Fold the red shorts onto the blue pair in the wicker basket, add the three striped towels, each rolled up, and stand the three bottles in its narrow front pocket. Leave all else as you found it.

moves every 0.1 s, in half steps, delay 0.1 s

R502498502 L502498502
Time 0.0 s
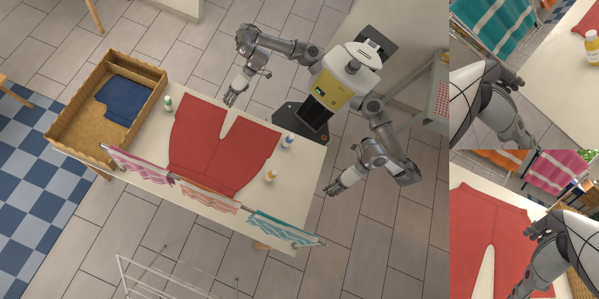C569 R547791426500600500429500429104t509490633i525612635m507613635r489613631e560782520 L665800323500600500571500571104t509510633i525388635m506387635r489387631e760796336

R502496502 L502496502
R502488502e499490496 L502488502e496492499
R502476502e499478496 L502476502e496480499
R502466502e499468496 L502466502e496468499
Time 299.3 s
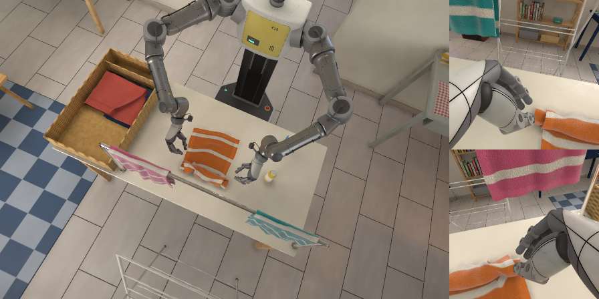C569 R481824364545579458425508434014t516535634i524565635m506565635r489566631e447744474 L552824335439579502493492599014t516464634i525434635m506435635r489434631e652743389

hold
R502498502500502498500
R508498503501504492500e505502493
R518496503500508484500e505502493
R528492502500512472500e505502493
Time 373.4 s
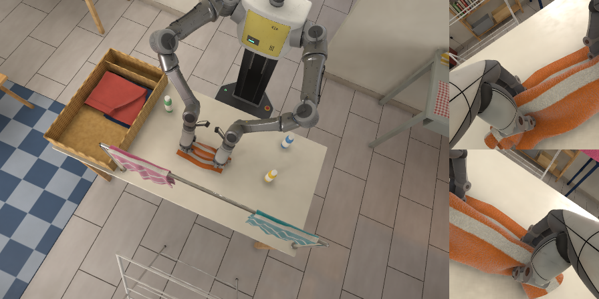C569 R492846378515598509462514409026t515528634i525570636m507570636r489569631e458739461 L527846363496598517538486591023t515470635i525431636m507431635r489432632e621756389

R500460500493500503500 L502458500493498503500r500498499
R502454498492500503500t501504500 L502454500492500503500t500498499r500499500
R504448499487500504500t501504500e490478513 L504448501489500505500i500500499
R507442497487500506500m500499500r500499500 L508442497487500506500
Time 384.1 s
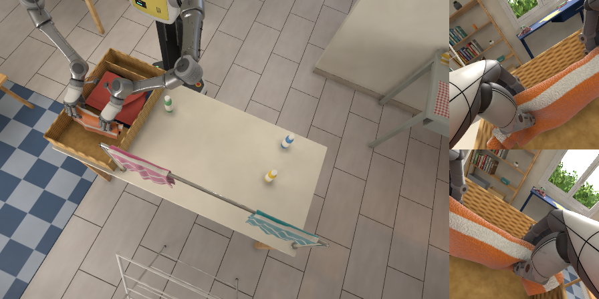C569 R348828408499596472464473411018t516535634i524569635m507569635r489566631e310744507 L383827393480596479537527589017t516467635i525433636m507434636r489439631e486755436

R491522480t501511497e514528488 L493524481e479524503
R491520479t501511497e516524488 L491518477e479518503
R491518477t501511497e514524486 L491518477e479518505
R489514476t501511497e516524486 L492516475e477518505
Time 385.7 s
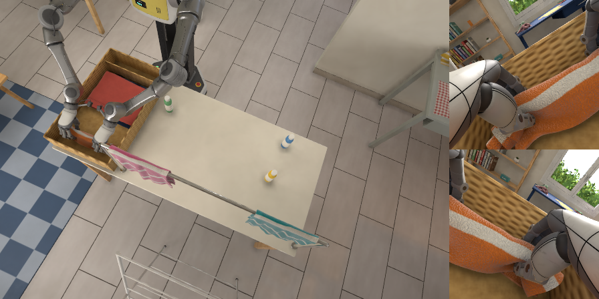C569 R338844384499596471464473411018t516535634i524569635m507569635r489566631e326761497 L373844370480596480537527589017t516467635i525432636m507434636r489439631e467768440

R494508485t501511497e528526490 L494508485e468520512
R495506491t501510497e521522491 L497506490r500501500
R499502496t501510497e517514494 L499504496
Rt501510497e513512494
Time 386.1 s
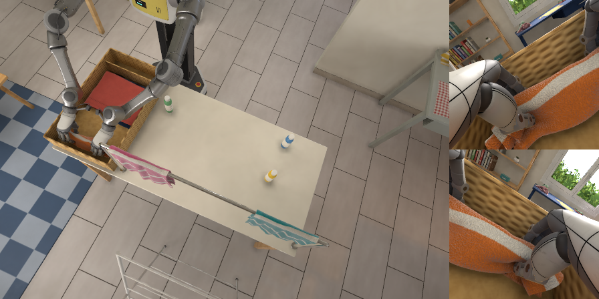C569 R337846381499596471464473411017t516536634i524570635m507569635r489566631e329764496 L372845366480596479537527589018t516467635i525432636m507434636r489439631e463770442

Rt501510497
Rt501510497
Rt501510497 L502498502
Rt501510497
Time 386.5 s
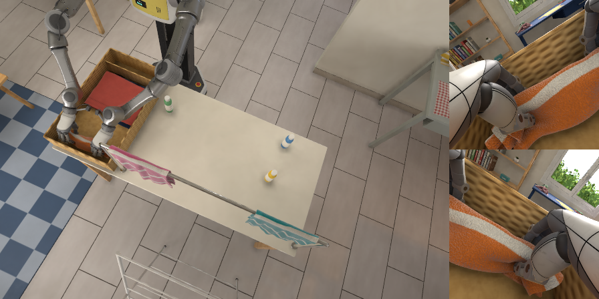C569 R337846381499596471463473411017t516536634i524570635m507569635r489566631e329764496 L372845366480596479537527589018t516467635i525432636m507434636r489439632e463770442

Rt501510497
Rt501510497
Rt501510497
R500498502498500500500t500507498i500496499m500497499r500499500 L502502502t500498499i500501499m500501499r500499500
R500498502498502500500t500501500i500499500m500499500r500502500 L502504502498500502500r500497500
R500498502t499494500i500503500m500504500r500507500 Lt500502500i500498500m500496500r500491500
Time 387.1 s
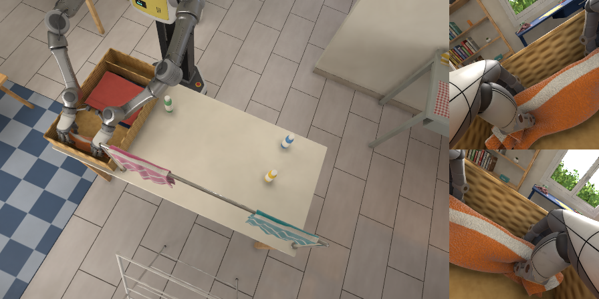C569 R336845381499596470463472411019t516535634i525570635m507569635r489567632e329765496 L372845366480596479537528589019t516467635i525431635m507433636r489437632e463771442

R500496500t499496500i500501500m500501500r500504500 L502500500t500500499i500501500m500499500r500494500
Rt499494500i500503500m500504500r500506499 Lt499504500i500498500m499496500r500491499
R500496502i500501500m500502500r500502500 L502498500t500502500i500500499m499499499r500498500
R500494502t499493500i500505500m500506499r500505500 L502496500t499505500i500496499m499496499r500496500
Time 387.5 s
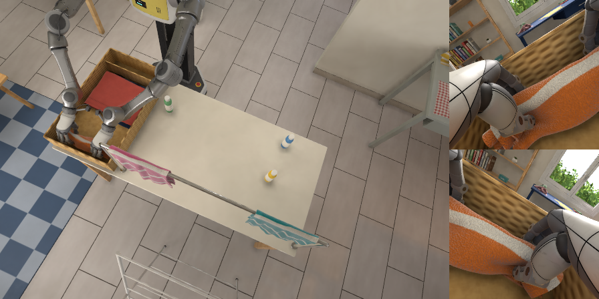C569 R336845380499596470463472412030t515527634i525574635m507574636r489574631e329764496 L372845366479595478537528589024t515469634i525429636m506429636r489428631e463771442

R500494500t499496500i500502500m500501500r500501500 Lt499503500i500498499m500499499r500500501
Rt499494500i500504500m500503500r500504500 L500494502t499507500i499495500m500497500r500496500
R502494502t500499500i500502500 L500494500i500498500r500498500
R501492504t500497500i500505500m500505500r500506500 L501494504t499508500i500496501m500495501r500495499
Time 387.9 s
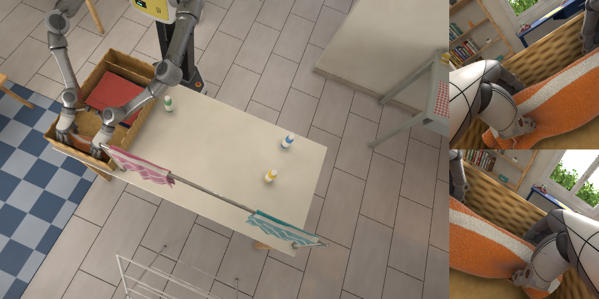C569 R336844380499596470463472411040t514522634i525578635m507577635r489578631e329764496 L372845365479595478537528589034t514475634i525425635m506426635r489425632e463771442

R501494506t500501500i500501500m500502500r500502500 L503494507i500499500m500498500r500497500
R503494508t500497500i500504500m500504500r500504500 L505494509t499507500i500496500m500495500r500495500
R505494509t500499500i500501500m500501500r500501500 L505494509t500499500i500498500m500498500r500498500
R503492508t499496500i500504500m500504500r500504500 L505494507t500501500i500495500m500495500r500495500
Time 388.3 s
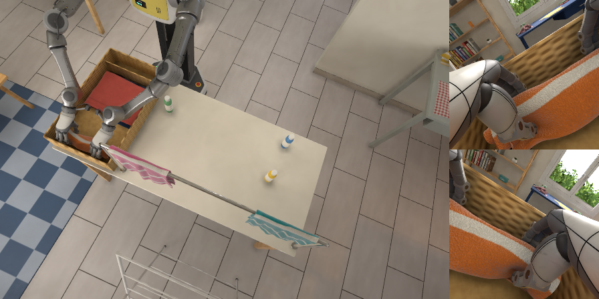C569 R336843381499595470463472412045t514520634i525582635m507581635r489582631e328763496 L372844366479595478537528589044t513481634i525421635m506421635r489420631e464770441

R503494508t500499500i500501500m500501500r500501500 L503492508t500499500i500498500m500498500r500498500
R503494508t499496500i500504500m500504500r500504500 L503492508t499503500i500495500m500495500r500495500
R503492508t499494500i500506500m500506500r500506500 L503492508t499506500i500493500m500493500r500493500
R503490507t499493500i500507500m500508500r500508500 L503490507t499509500i500491500m500491500r500491500
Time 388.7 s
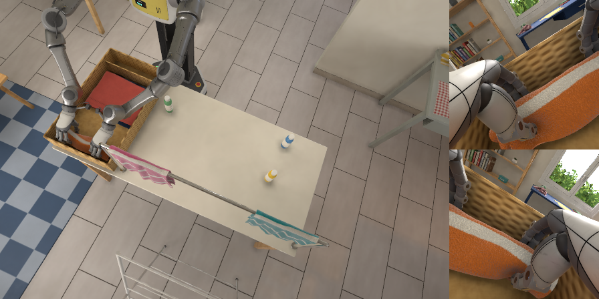C569 R337842382499595470463472412054t513516634i525586635m507586635r489586631e326762497 L372843367479595478537528589051t513483634i525415635m506415636r489415631e466769441

R501486504t499495500i500505500 L504484503502500498500
R499476504502500498500 L502476502
R501466504504500499500t501503500i500498500m500498500r500498500 L501466504502500498500t501496500i500502500m500502500r500502500
R503460505504500499500t501505500i500495500m500495500r500495500 L503460507504500499500t500497500i500501500m500501500r500506500
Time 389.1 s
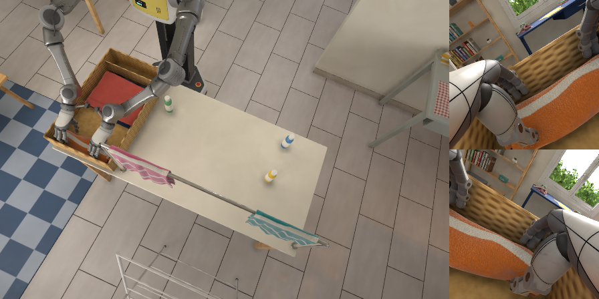C569 R337838382500596472463474411062t512512634i525590635m507591635r489591631e325757497 L373838368480596480537527589063t512489634i525410635m506410635r489409631e467765439

R503456507504500499500t500501500i500499500m500499500r500495500e503456490 L503456507504500499500t501493500i500503500m500502500r500505500e497458493
R503452508508500497500t500505500i500498500m500499500r500494500e508444489 L503452507507500497500t500499500i500501500r500501500
R502446512511500495500t500501500m500499500r500499500e508436487 L507446509511500495500r500500499
R503442519513500496500t500502500 L510442516513500494500t500496500i500503500m500502500r500500499
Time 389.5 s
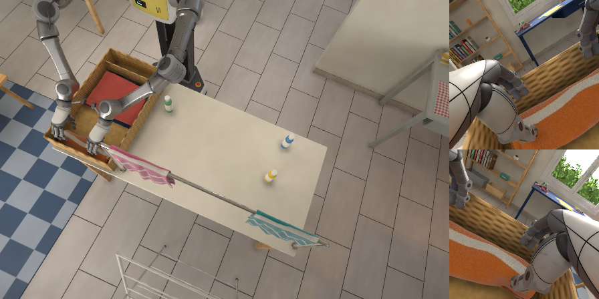C569 R338828384502597477462479410055t513517634i525587635m507588635r489585631e324744496 L373828369482597485537521590057t513484634i525412635m506411636r489413631e468753437

R505438523513500496500t500506499i500495499m500497499r500496500 L511438522513500494500t500499500i500501500r500501500
R507436525513500496500t500502500i500497500m500497500r500496500 L515436522513500494500t501497500i500504500m500504500r500504501
R506438529513500496500t501504500i500495500m500495500r500496500 L515438524513500496500t501497500i500505500m500505500
R510440532511500493500t500501500m500496500e509430505 L516440529511500495500m500505500r500504500
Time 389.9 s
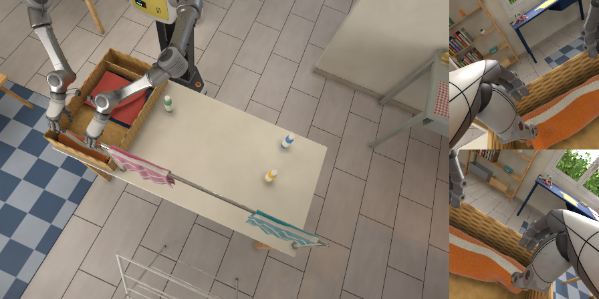C569 R339815389506599485461489408047t514520634i525583635m507584635r489582631e323728498 L376815374485599494538511592049t513481634i525416635m506415636r489417631e472739436

R509442536509500493500t500502500i500499500m500499500 L520442531510500497500t500499500i500501500m500501500e516442502
R508442542509498493500t500507499i500497500m500499500 L523440534510500497500t500494499i500503499m500502499
R508442546509498493500t500499500i500500501 L525442536510500497500t500499500i500502500m500502500
R506452539509500495500t500503500i500497500m500498500 L521452533510500499500t500497500i500502500
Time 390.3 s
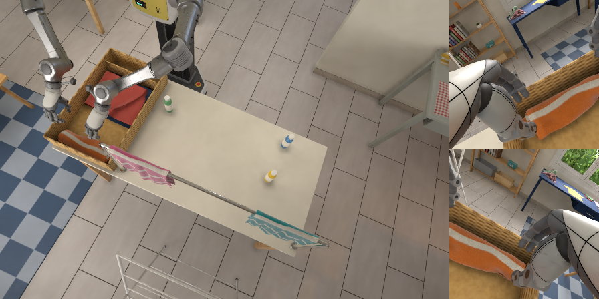C569 R341802397511599491462496408040t514524634i525580635m507582635r489581631e321713503 L381802381486599501538504592042t514477634i525420635m506419635r489419631e478727436

R506466529507500497500t499497500i500501500 L517466525508500499500t500502500i500499500m501500500
R504482517 L510480514t500501500i500500501m501500500
hold
R500498502
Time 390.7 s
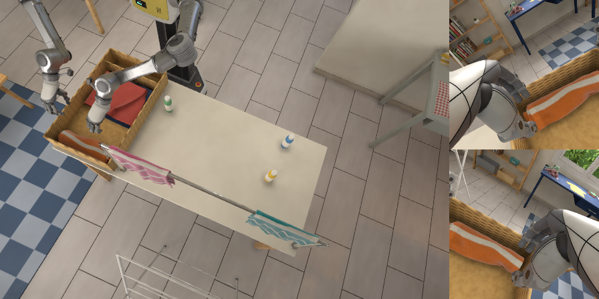C569 R341798401513599494462499408043t514521634i525580635m507580635r489581631e320708506 L383798384487599505538501593043t514478634i525419636m507419635r489419631e481723437

Li500500499
Li500500499
hold
R501496504
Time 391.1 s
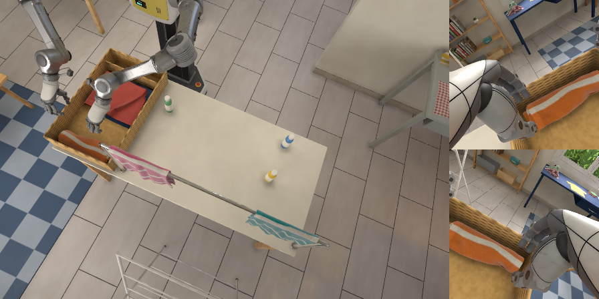C569 R341798401513599494462499408043t514521634i525581635m507580635r489581631e321708506 L383798384487599505538501592043t514478634i525420635m507419635r489419631e481723437

R501496506 L502498502
hold
hold
hold
R502496502 L502494502
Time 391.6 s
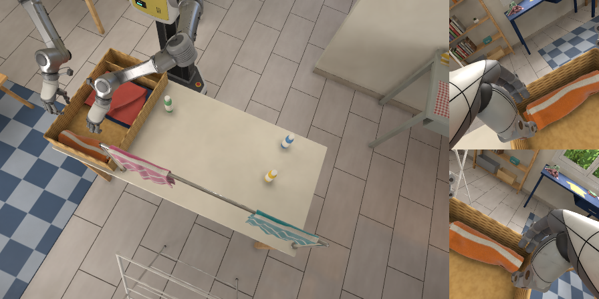C569 R341797402513599494462499408043t514521634i525581635m507580635r489581631e320708506 L383798384487599505538501592043t514478634i525420635m507419635r489419631e481723437

R502486502e510488489 L502484502e492488499
R502472502e509474491 L501472504e492474499
R501458504e507466493 L501458504e492466499
R501450504e507462495 L501450504e494462501
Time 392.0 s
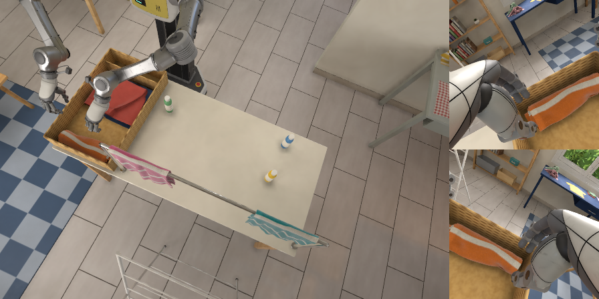C569 R341792401513599494462499408043t514521634i525581635m507580635r489581631e321702506 L383792384487599505538501592043t514478634i525420635m507419635r489419631e481717437

R501450504e507462495 L502448502e494460501
R501460504e505470493 L502458502e492468499
R500464502e503472492 L502464502e492470499
R500462502e505468493 L500462502e492468499
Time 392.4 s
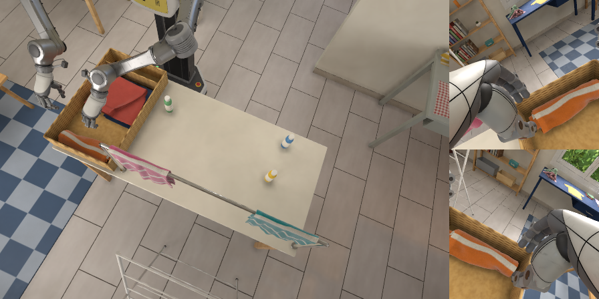C569 R341782402513599494462499408043t514521634i525581635m507580635r489581631e321693506 L383783384487599505538501592043t514478634i525420635m507419635r489419631e481708437

R502460502e505468493 L500460502e492466499
R501460504e505468493 L501460504e492468499
R501460504e505468493 L501460504e492468499
R501460504e505470493 L502460502e492468499
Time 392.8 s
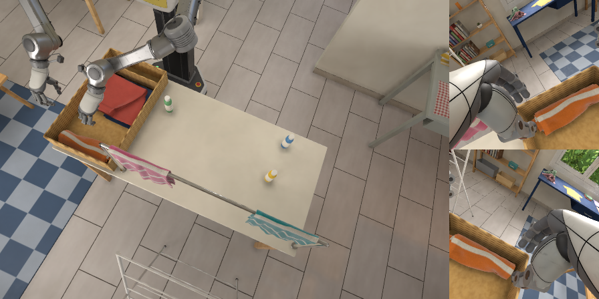C569 R341774402513599494462499408043t514521634i525581635m507580635r489581631e321684506 L383774384487599505538501592043t514478634i525420635m507419635r489419631e481699437

R502462502e505472493 L502462502e492470499
R502464502e505472493 L502464502e492470499
R502472502e503476490 L502472502e490474499
R501486504e503488490 L502486502e490488497
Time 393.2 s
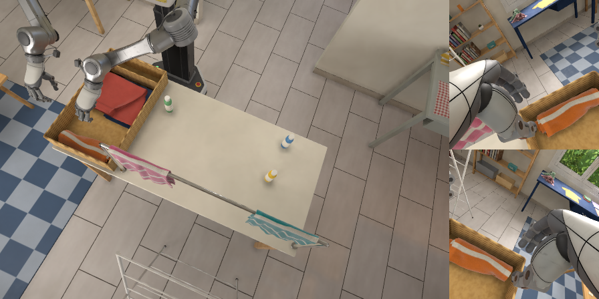C569 R341766401513599494462499408043t514521634i525581635m507580635r489581631e321677506 L383767384487599505538501593043t514478634i525420635m507419635r489419631e481692437

Re503502490
hold
hold
hold
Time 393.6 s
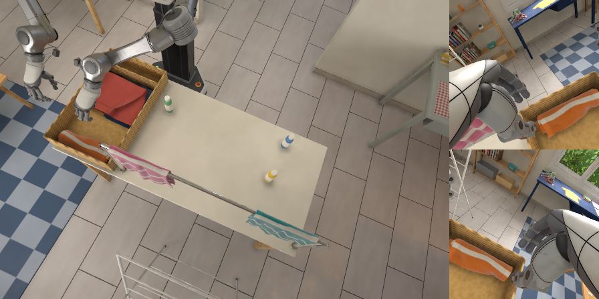C569 R341766401513599494462499408043t514521634i525581635m507580635r489581631e321676506 L383767384487599505538501593043t514478634i525420635m507419635r489419631e481691437

R499500510497504495500i500499500m500499500r500499500 L507500507501496506500m499501500r500501500
R495506518492508489500m499500500r500497500 L515504508502492514500r500503500
R492512525487512480500t500505500i500497500m500499500 L525510510505488523500t500495500i500502500m500502500
R490516529485516476500t500501500i500499500m500499500r500499500 L530514514506484527500t500499500i500501500r500501500
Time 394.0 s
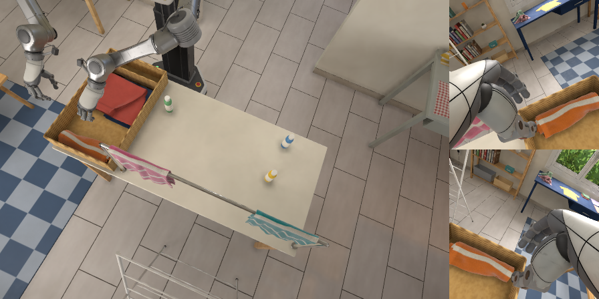C569 R341768404520597487456497410041t514522634i525579635m506580635r489579631e314680510 L386768385477597505533503595041t514477634i525420635m506420635r489421631e488695436

R490518531484518473500i500499500m501500500 L532518515506482531500r500501500
R491518533482518473500t500504500i500497500m500498500 L532518515506484531500t500496500i500503500m500502500
R491520533482518473500t500500501i500499500m500499500 L532520515508484531500t500499500i500501500m500501500
R489520533482518473500t500502500i500498500r500499500e453574548 L532520515508482531500t500499500m500501500e558564506
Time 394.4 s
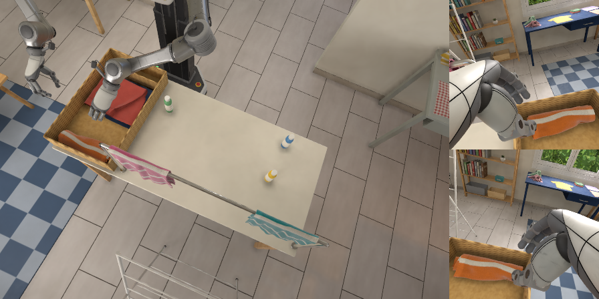C569 R339771410535589471444496418036t514525634i525577635m507578635r489579631e300695521 L392772388455589505519504598035t515474634i525423635m507422635r489422631e503707436

R490520531482518471500t500499500i500501500 L532520515505482533500t500502500e553568512
R492520531482518471500 L530520514505482533500
R492520531482518473500 L530520514508482531500
R492520531482518473500 L530520514508482531500
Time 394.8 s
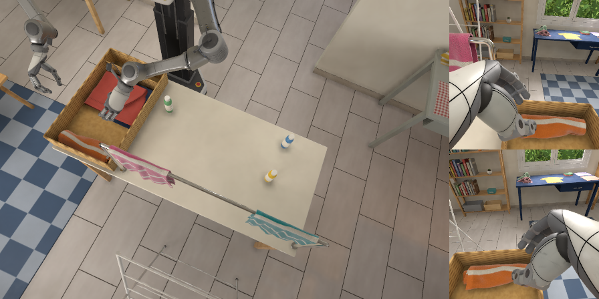C569 R337775415547576454432498427037t514524634i525577635m507578635r489578631e292712533 L397775390435576501504502600037t514476634i525422635m507423635r489422631e516721440

R493522531482518473500 L530520516506484531500
R493520531482516473500e490608555 L530520516505484533500
R493520531480516473500e498618558 L530522516505482533500e535598541
R493522531480518473500e508618558 L528522516505482533500e529610551
